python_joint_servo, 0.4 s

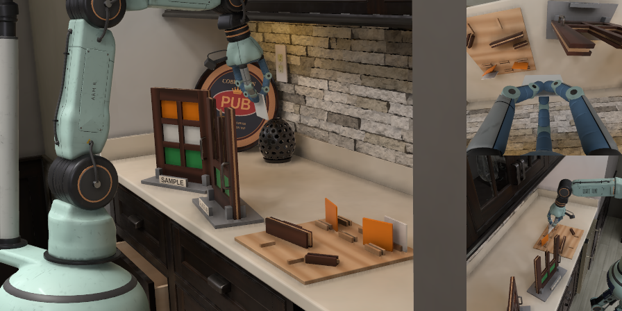R joints 13 -2 91 -2 69 -40, 445 -114 335, 22 -11 -97, 87 47 14, 3, tips 0 -9 146, 7 3 146, -10 5 147. Torso joints 283. Base. Camera -1045 -1320 615, 74 64 -22, 65 -76 -5
arm.servo_j([0.230, -0.027, 1.595, -0.036, 1.207, -0.693])
arm.gripper.move(0.003)
arm.move_thumb(0.000, -0.009, 0.146)
arm.move_index(0.007, 0.003, 0.146)
arm.move_middle(-0.010, 0.005, 0.147)
torso.move(0.283)
base.move(0.000, 0.000, 0.000)

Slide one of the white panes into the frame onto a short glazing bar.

arm.servo_j([0.036, 0.050, 1.365, -0.026, 1.470, -0.481])
arm.gripper.move(0.000)
arm.move_thumb(0.000, -0.005, 0.145)
arm.move_index(0.002, 0.001, 0.144)
arm.move_middle(-0.004, 0.002, 0.144)
